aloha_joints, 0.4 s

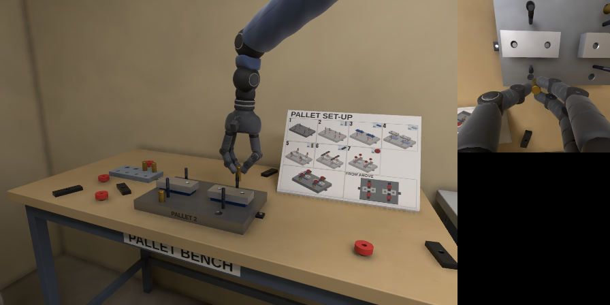R joints 95 68 -116 109 -67 -4 59, 639 -497 971, 2 5 -100, 35 94 5, 5, tips 0 -14 176, 15 14 178, -15 12 178. Torso joints 877. Base. Camera -188 -543 1239, 96 10 -26, 10 -99 1
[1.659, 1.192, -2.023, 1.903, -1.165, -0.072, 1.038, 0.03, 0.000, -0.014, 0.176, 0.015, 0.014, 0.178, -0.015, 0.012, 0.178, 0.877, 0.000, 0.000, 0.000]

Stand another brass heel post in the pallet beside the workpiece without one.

[1.627, 1.198, -2.024, 1.887, -1.139, -0.085, 1.065, 0.00, 0.000, -0.008, 0.174, 0.015, 0.008, 0.175, -0.015, 0.007, 0.176, 0.877, 0.000, 0.000, -0.001]
